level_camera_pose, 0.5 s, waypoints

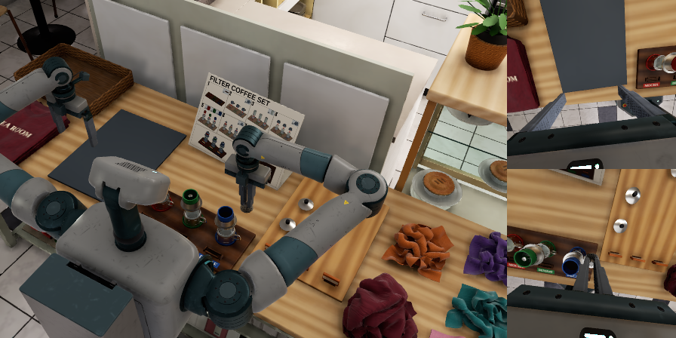R 21 1183 960, 1 100 0, 89 -1 -46, 12. L -551 1146 1199, 0 100 0, 89 0 -46, 128. Base. Camera 1381, 3 73 68, 100 -3 0
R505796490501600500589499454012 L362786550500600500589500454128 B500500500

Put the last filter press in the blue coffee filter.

R489796488500600500589500454000
